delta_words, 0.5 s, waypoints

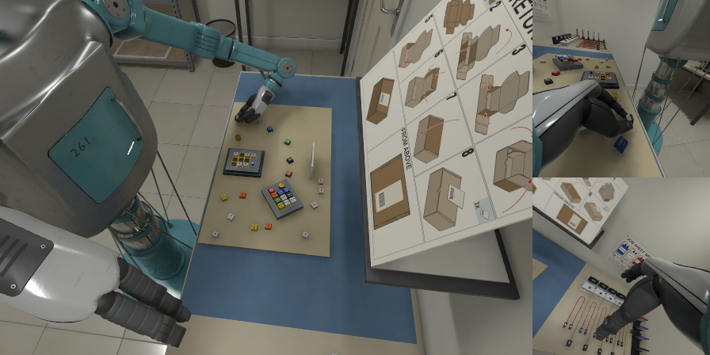R -141 289 69, 0 100 0, 95 0 -32, 96, tips 15 -12 123, 21 106 124, 4 106 125. L -117 788 790, -76 65 -1, -2 0 100, 1, tips 16 -35 124, 16 -58 126, 6 -44 68. Base. Camera 818, -3 83 56, 100 3 0

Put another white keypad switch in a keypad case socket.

R right 0 L right 2 up 11 near 2 tipright 10 close 1t500494498i501506498m500500500
